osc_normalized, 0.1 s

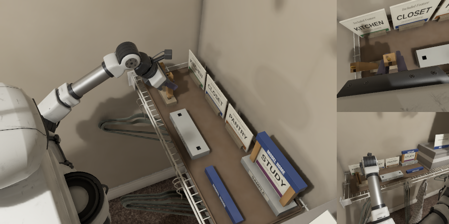R 665 318 1128, 64 -7 -76, -11 -99 0, 20. Base. Camera 297 -309 1833, 32 56 -76, 87 -49 0

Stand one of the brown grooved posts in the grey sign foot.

[0.002, -0.007, 0.053, -0.002, 0.001, 0.127, 1.00, 0.000, 0.000, 0.000]
